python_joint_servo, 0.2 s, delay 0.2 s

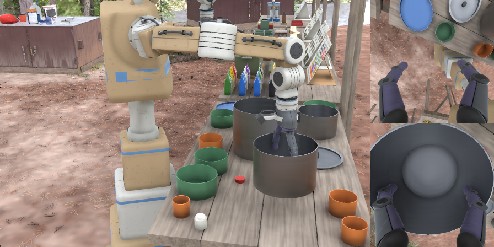R joints 107 65 -119 83 -76 8 19, 368 -524 180, 1 0 -100, 4 100 0, 126, tips 0 -81 140, 0 74 145. L joints 142 37 -128 121 -66 32 -102, 332 279 331, 0 0 -100, 0 -100 0, 107, tips 0 62 146, 0 -62 146. Torso joints 585. Base. Camera -103 -1574 722, 16 92 -36, 98 -18 -3
right.servo_j([1.871, 1.140, -2.081, 1.443, -1.332, 0.146, 0.329])
right.gripper.move(0.126)
right.move_thumb(0.000, -0.081, 0.140)
right.move_index(0.000, 0.074, 0.145)
left.servo_j([2.476, 0.637, -2.240, 2.120, -1.153, 0.553, -1.783])
left.gripper.move(0.107)
left.move_thumb(0.000, 0.062, 0.146)
left.move_index(0.000, -0.062, 0.146)
torso.move(0.585)
base.move(0.000, 0.000, 0.000)

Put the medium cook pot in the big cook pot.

right.servo_j([2.079, 0.990, -2.185, 1.663, -1.354, 0.245, 0.706])
right.move_thumb(0.000, -0.101, 0.127)
right.move_index(0.000, 0.120, 0.107)
left.servo_j([2.475, 0.638, -2.240, 2.122, -1.151, 0.550, -1.780])
left.move_index(0.000, -0.062, 0.147)
